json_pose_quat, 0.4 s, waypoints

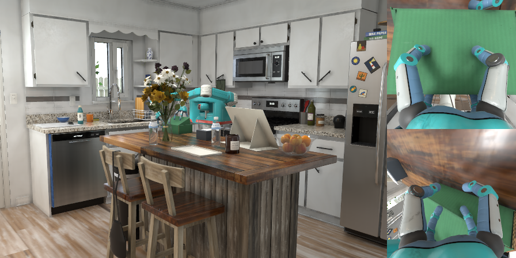R 529 -82 1007, -14 61 -78, -80 -53 -28, 57, tips 0 -35 124, 36 0 123, 0 35 124, -35 0 124. L 375 -50 1041, 27 -2 -96, 65 -74 20, 97, tips 0 55 123, 57 0 123, 0 -55 123, -56 0 123. Base. Camera 2505 2228 1340, -70 -70 -12, -70 71 0
{"right": {"position": [0.529, -0.082, 1.007], "rotation": [0.262, -0.850, 0.408, 0.206], "gripper": 0.057, "thumb": [0.000, -0.035, 0.124], "index": [0.036, 0.000, 0.123], "middle": [0.000, 0.035, 0.124], "ring": [-0.035, 0.000, 0.124]}, "left": {"position": [0.375, -0.050, 1.041], "rotation": [0.058, 0.924, 0.357, 0.124], "gripper": 0.097, "thumb": [0.000, 0.055, 0.123], "index": [0.057, 0.000, 0.123], "middle": [0.000, -0.055, 0.123], "ring": [-0.056, 0.000, 0.123]}, "base": [0.000, 0.000, 0.000]}

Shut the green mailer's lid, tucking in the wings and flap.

{"right": {"index": [0.035, 0.000, 0.123], "middle": [0.000, 0.036, 0.123]}, "left": {"position": [0.371, -0.049, 1.032], "rotation": [0.047, 0.926, 0.360, 0.100], "gripper": 0.095, "thumb": [0.000, 0.054, 0.123], "index": [0.053, 0.000, 0.124], "ring": [-0.052, 0.000, 0.123]}}
